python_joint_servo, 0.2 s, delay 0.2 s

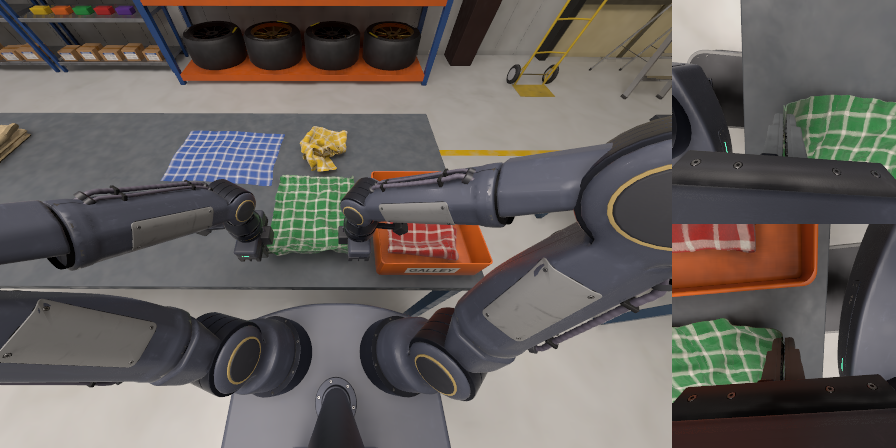R joints -37 19 2 125 -22 50 -35, 294 -50 905, 2 1 -100, -100 0 -2, 2. L joints -14 3 -1 133 -26 51 -60, 293 192 905, 2 0 -100, 100 0 2, 2. Torso joints 453. Base. Head 0 58. Camera 40 0 1452, 53 0 -85, 0 -100 0
right.servo_j([-0.645, 0.336, 0.035, 2.183, -0.382, 0.867, -0.613])
right.gripper.move(0.002)
left.servo_j([-0.245, 0.046, -0.023, 2.322, -0.451, 0.883, -1.040])
left.gripper.move(0.002)
torso.move(0.453)
base.move(0.000, 0.000, 0.000)
head.move(-0.001, 1.011)

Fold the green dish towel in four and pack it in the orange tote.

right.servo_j([-0.638, 0.309, 0.033, 2.074, -0.393, 0.969, -0.654])
right.gripper.move(0.000)
left.servo_j([-0.256, 0.032, -0.009, 2.205, -0.432, 0.970, -1.083])
left.gripper.move(0.000)
